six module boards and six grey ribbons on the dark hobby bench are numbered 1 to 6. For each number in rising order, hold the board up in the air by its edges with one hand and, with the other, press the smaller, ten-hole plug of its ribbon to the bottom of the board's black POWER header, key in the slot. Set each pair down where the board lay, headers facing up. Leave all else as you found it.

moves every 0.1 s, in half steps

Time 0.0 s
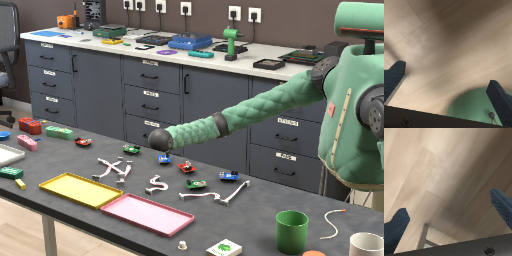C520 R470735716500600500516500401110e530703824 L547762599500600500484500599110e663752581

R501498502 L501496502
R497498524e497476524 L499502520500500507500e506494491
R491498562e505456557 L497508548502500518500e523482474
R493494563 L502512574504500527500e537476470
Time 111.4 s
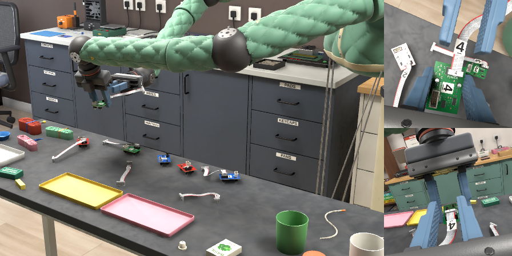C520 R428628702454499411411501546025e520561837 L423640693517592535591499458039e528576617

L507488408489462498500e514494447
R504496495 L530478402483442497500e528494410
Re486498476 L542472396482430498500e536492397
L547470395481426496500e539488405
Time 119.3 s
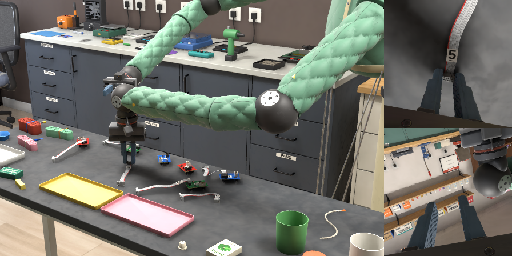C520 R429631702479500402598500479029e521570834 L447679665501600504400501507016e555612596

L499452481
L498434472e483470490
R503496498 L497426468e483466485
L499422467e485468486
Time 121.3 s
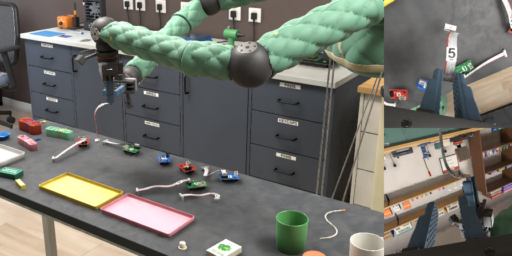C520 R429631701479500402598500479029e520570834 L433628670501600502483498599016e538581594

L482480544501574502500
L482480544501574504500
L482482544501574504500e466470557
L485480545499574503500
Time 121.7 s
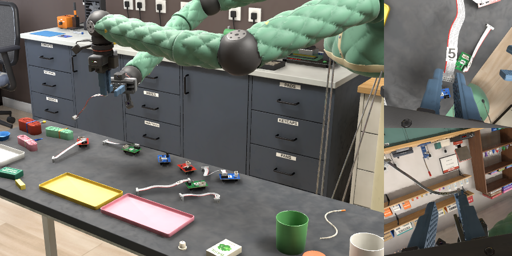C520 R429631702479500402598500479029e521570834 L429625681501600502539498592016e532575603

L483480543498574501500
L482482544498574501500
L482482544499574503500
L482480544501574502500
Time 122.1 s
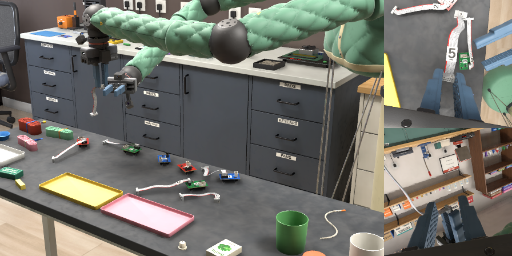C520 R429631702479500402598500479029e520570834 L424621690501600501582499557016e527569612

L482480544500576500500e474470576
L482480544498576501500e476468577
L485480545499574503500
L491486540501566502500
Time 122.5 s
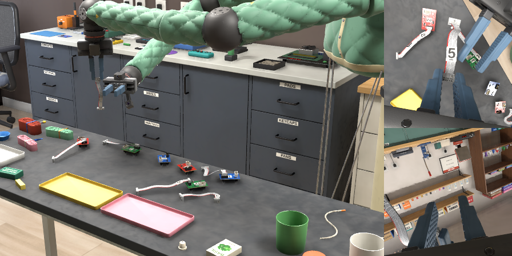C520 R429631702479500402598500479029e520570834 L420618701501600500600499503016e523563623

L500490532500558500500
L525504512498538501500
L548516496501518502500
L550522488503506501500
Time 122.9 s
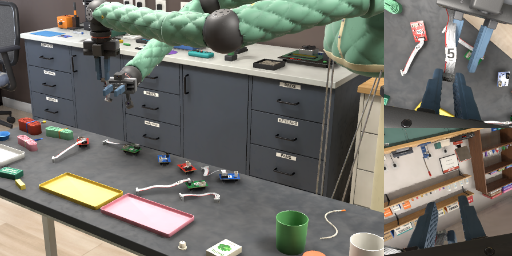C520 R429631702479500402598500479029e520570834 L426621703500600500598500479016e524564622

R505496497 L542522491e508520490
L525522497499500498500
R503498501 L511520498
R501498502 L503510501
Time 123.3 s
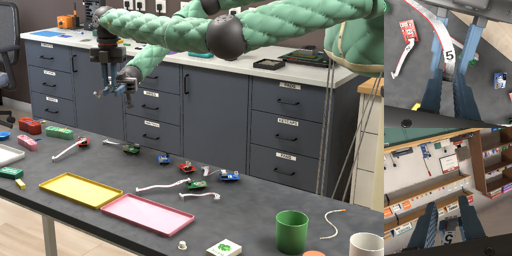C520 R429631702479500402598500479029e521570835 L430626702501600499598499478016e525567618

hold
hold
L504496495
hold
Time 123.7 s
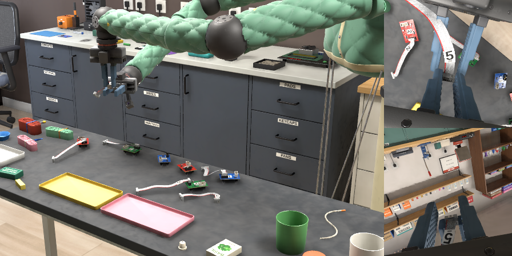C520 R429631701479500402598500479029e521570834 L429626702501600500598499479016e525567618

hold
hold
hold
L504502499
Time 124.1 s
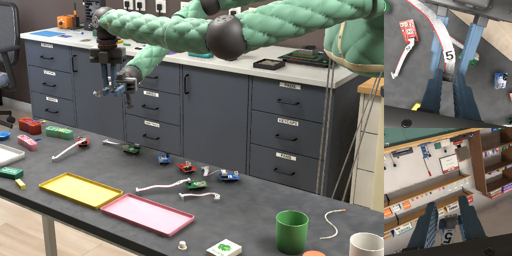C520 R429631702479500402598500479029e521570834 L429626702501600499598499479016e525568618

L503508498
L503508498
L503502498
hold
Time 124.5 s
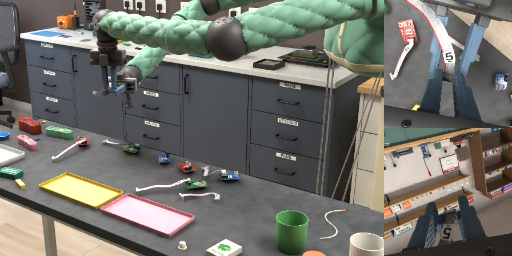C520 R429631702479500402598500479029e521570835 L430628702501600499598499479016e525569618

hold
hold
R503496498
R506494498
hold
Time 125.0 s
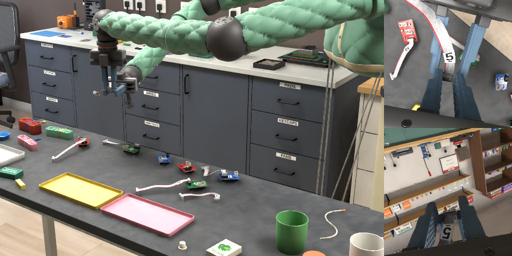C520 R429631702479500402598500479029e521570835 L430628702501600499598499478016e525569618

hold
R503498498500500500471
hold
hold
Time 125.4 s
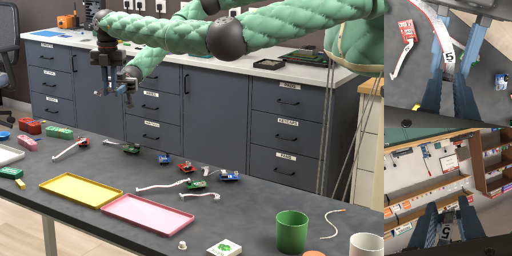C520 R430631702479500402598499479029e521570835 L430628702501600499598499478016e525569618

R502496499
hold
hold
hold
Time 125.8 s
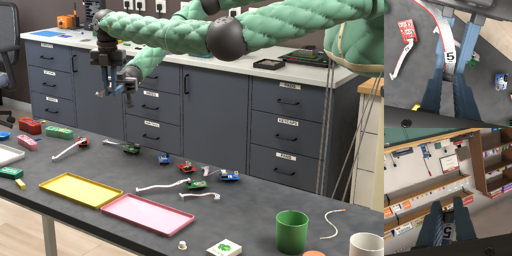C520 R429631702478500402598499479016e521570835 L430628702501600499598499479016e525569618

hold
L502498499500500500510
hold
hold
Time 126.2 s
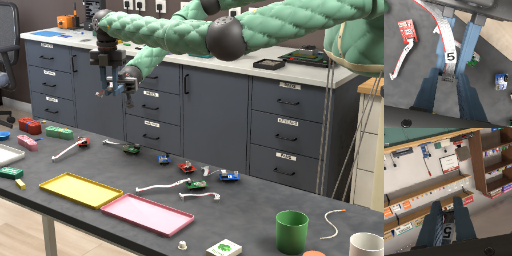C520 R429631702479500402598499479016e521570835 L429628702501600499598499479026e525569618

hold
L507486495500502500500
L512464492502504499500
L527456479502512496540
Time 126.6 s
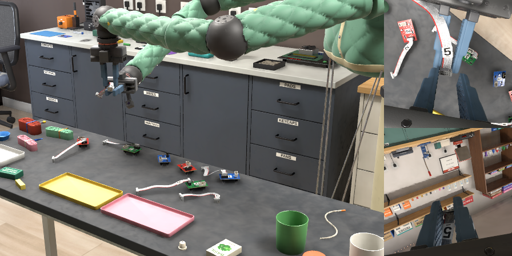C520 R429631702479500402598499479016e521570835 L431623701502600500597498476036e526567617

L553466457503528491540
L573480440505540487525
L582492432507546485500e524504433
R503496498498500487500 L580514436506548484500e526514443
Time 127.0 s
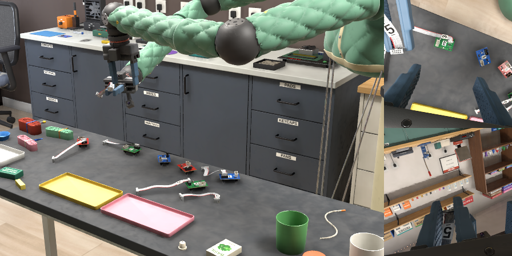C520 R430631702479500402598498479016e521570835 L446621688511599502585492448072e531567601

R503498498492498464500 L569546445508550483500e524532464
R502498499486498441500 L558574458510550483500e522544480
R500496500483500426500 L547588463513548484500
R500498500482500418500 L545594467513548484500
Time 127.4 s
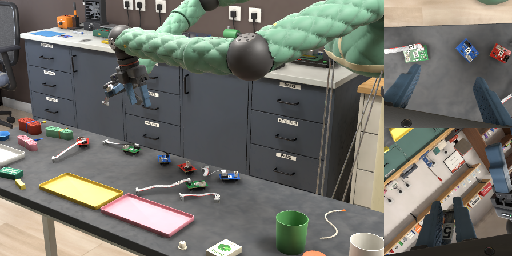C520 R429631702479499402585451482016e519565833 L458638679524597503558488420072e537575591

R502496499482500418500 L545594467514546485500
R503496498482500413500 L546596464517546486500
R503496498483500415500e475474464 L546592464517546486500e516544506
R503498498481500416500 L543588468517544486500e512540511
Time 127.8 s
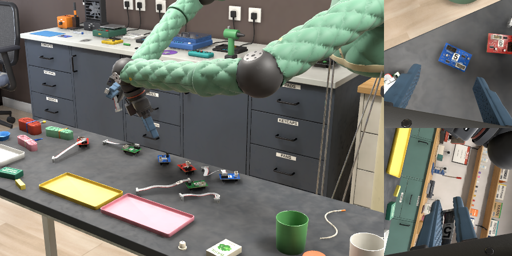C520 R429631702479500402537407492016e515558830 L467659672536593504525495403072e543585588

R503496498482500418500 L535572473515536490500e509536516
R502496499481498416500 L524550479510524493500
R502496499480498414500 L512520489503512498500
R503498498482500413500 L505502497
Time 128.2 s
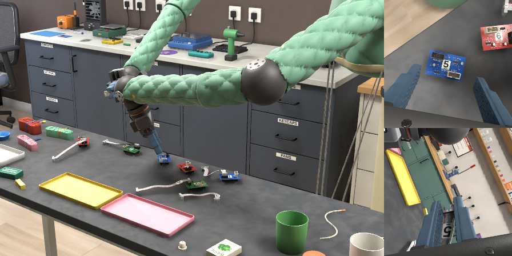C520 R429631702479499402473404507016e513552827 L471668669541591504509500400072e546590588

R503498498484500416500e489500474 L503496501500500500500
R502496499483500415500
R503496501481500416500e490514478
R502496499480500414500e492520481
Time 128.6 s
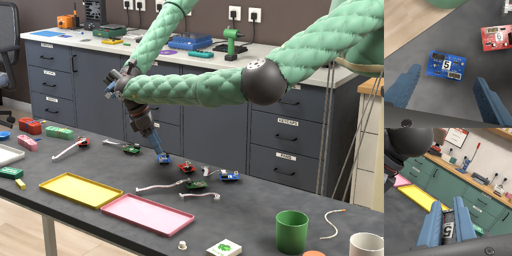C520 R429631702479499402420442518016e512550825 L472669669541591504510500400072e546590588

R502500499481500416500
R503494498483500422500e495510482 L501494497
R503498498487500431500
R503498501490500454500
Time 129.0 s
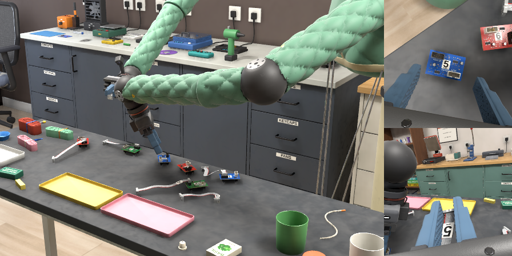C520 R429631702479499402402495521016e512550825 L471668669541591504510500400072e546590588

R503496498496500481500
hold
R503496498500500500500
hold
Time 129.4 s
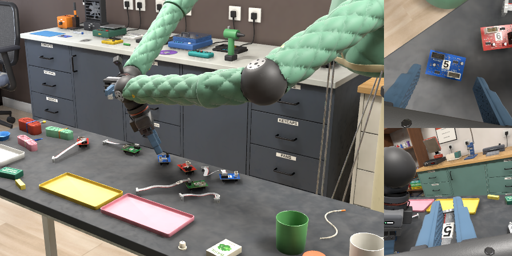C520 R429631702478500402402500522016e511550825 L471668669541591504510500400072e546590588

hold
hold
L511518502
L519540504
L525550505
